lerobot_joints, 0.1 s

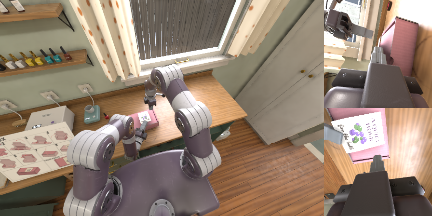R joints -10 38 24 79 7 38 -88, 505 -95 123, -1 8 -100, 100 5 -1, 0. L joints -29 46 71 81 -5 -104 -88, 414 -27 95, 83 -55 -6, -9 -1 -100, 0. Torso joints 807. Base. Camera 12 -23 813, 55 -18 -81, -31 -95 0
{"right_j1.pos": -9.9, "right_j2.pos": 38.5, "right_j3.pos": 24.2, "right_j4.pos": 78.7, "right_j5.pos": 7.0, "right_j6.pos": 38.5, "right_j7.pos": -88.5, "right_grip.pos": 0, "left_j1.pos": -29.0, "left_j2.pos": 45.5, "left_j3.pos": 71.4, "left_j4.pos": 80.7, "left_j5.pos": -4.7, "left_j6.pos": -103.9, "left_j7.pos": -88.0, "left_grip.pos": 0, "t1.pos": 806.8, "forward.pos": 0.0, "left.pos": 0.0, "turn_left.pos": 0.0}

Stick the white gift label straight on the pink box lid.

{"right_j1.pos": -13.5, "right_j2.pos": 40.7, "right_j3.pos": 23.7, "right_j4.pos": 76.7, "right_j5.pos": 6.6, "right_j6.pos": 38.7, "right_j7.pos": -84.5, "right_grip.pos": 0, "left_j1.pos": -29.1, "left_j2.pos": 46.4, "left_j3.pos": 71.3, "left_j4.pos": 80.1, "left_j5.pos": -4.6, "left_j6.pos": -103.5, "left_j7.pos": -87.6, "left_grip.pos": 0, "t1.pos": 806.8, "forward.pos": -0.1, "left.pos": 0.0, "turn_left.pos": 0.0}
